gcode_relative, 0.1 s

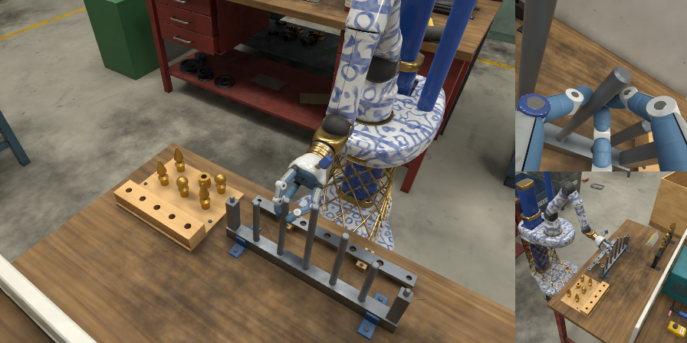R 624 -6 169, 94 -6 -34, -5 -100 2, 12, tips 0 -19 147, 10 7 144, -9 7 144. Base. Camera 1081 213 777, -61 -38 -69, -53 85 0

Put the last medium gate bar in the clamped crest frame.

G91 G1 X1.0 Y-0.7 Z-2.3 A0.0 B0.3 C0.0 S0.0
